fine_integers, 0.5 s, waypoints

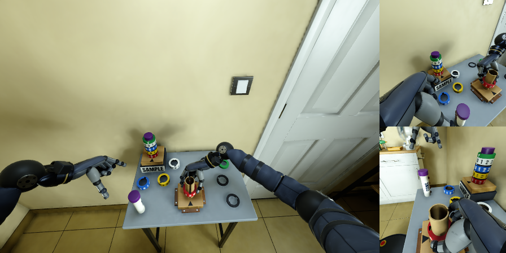R 446 -22 78, -54 26 -80, 43 90 0, 36, tips 15 11 124, 15 78 125, 6 45 62, -10 42 56, -22 42 51. L 421 239 219, -10 -49 -86, -98 21 0, 72, tips 15 12 123, 15 -105 124, 6 -44 74, -10 -40 67, -22 -39 60. Base. Camera 135 -5 684, 76 -4 -64, -6 -100 0
44612,-2228,7810,-5509,-24444,-1855,3616,1546,1058,12448,1530,7817,12515,611,4531,6230,-1046,4226,5590,-2194,4194,5088,42088,23888,21924,16954,-20964,4623,7171,1509,1230,12298,1507,-10521,12382,597,-4361,7432,-968,-4004,6657,-2154,-3876,5958,0,0,0

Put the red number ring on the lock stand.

44627,-2216,4513,-5527,-24466,-1860,2080,1621,2292,12353,1629,6654,12396,613,4448,6287,-1068,4252,5556,-2125,4105,5165,42067,23880,21934,16951,-20963,4625,7133,1501,1195,12310,1496,-10538,12410,608,-4315,7448,-973,-4069,6597,-2132,-3951,5976,-9,0,-1
